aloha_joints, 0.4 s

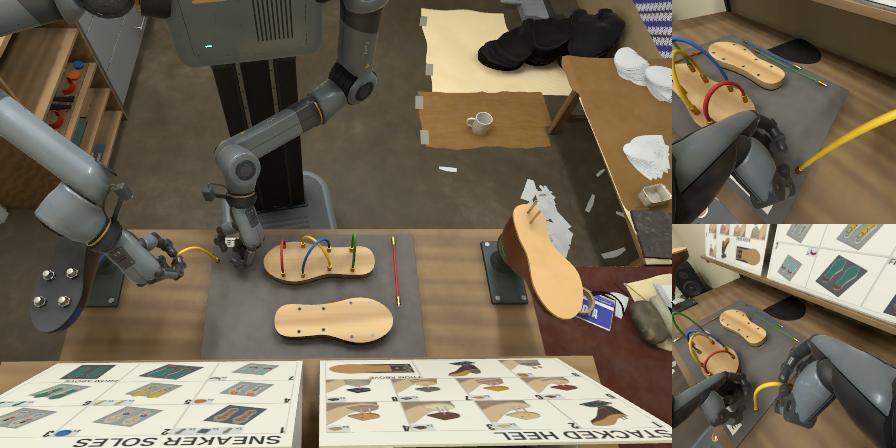R joints 25 89 -55 127 87 -30 39, 432 -207 159, -35 49 -80, 93 23 -27, 0, tips 17 36 108, 24 52 110, 6 45 64, -14 43 57. L joints -3 5 -65 94 -29 -68 129, 382 -127 37, 16 -63 -76, -70 -62 36, 7, tips 17 -30 107, 25 -62 108, 6 -44 75, -13 -40 67. Torso joints 729. Base. Camera 866 6 998, -47 12 -87, 19 98 3
[-0.046, 0.087, -1.133, 1.647, -0.500, -1.187, 2.257, 0.07, 0.017, -0.030, 0.107, 0.025, -0.062, 0.108, 0.006, -0.044, 0.075, -0.013, -0.040, 0.067, 0.438, 1.557, -0.963, 2.218, 1.517, -0.522, 0.676, 0.00, 0.017, 0.036, 0.108, 0.024, 0.052, 0.110, 0.006, 0.045, 0.064, -0.014, 0.043, 0.057, 0.729, 0.000, 0.000, 0.000]

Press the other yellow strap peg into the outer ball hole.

[0.022, -0.009, -1.131, 1.551, -0.425, -1.255, 2.225, 0.07, 0.017, -0.030, 0.107, 0.025, -0.063, 0.108, 0.006, -0.044, 0.075, -0.013, -0.040, 0.067, 0.438, 1.557, -0.963, 2.218, 1.517, -0.521, 0.676, 0.00, 0.018, 0.044, 0.104, 0.023, 0.045, 0.105, 0.006, 0.045, 0.064, -0.013, 0.043, 0.057, 0.729, 0.000, 0.000, 0.000]
